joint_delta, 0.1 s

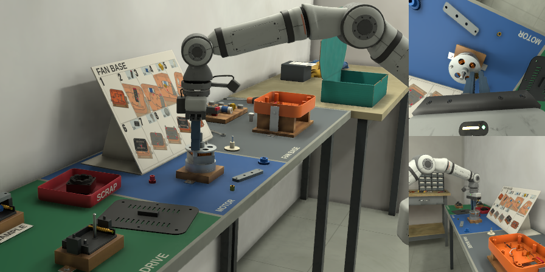R joints -44 47 58 0 75 2, 553 476 88, -1 0 -100, -66 75 0, 9. Torso joints 362. Camera -414 1533 498, 64 -72 -26, -74 -67 2

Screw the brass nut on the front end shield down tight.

R499498503497497792491
